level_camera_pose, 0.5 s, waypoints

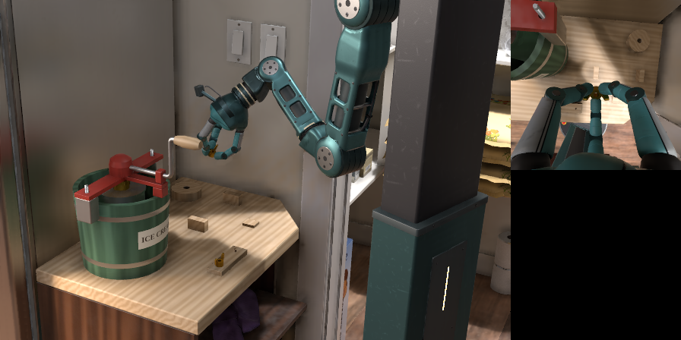R -90 712 1798, -38 90 21, 77 18 61, 14, tips 0 -14 152, 12 7 151, -16 9 151. Base. Camera 941, 1 39 92, 100 -2 0
R478678700462590521577518561014t500500500i500500500m500500500 B500500500

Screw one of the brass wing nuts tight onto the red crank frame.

R457659701477597511575510565000t500506497i493494496m505497498
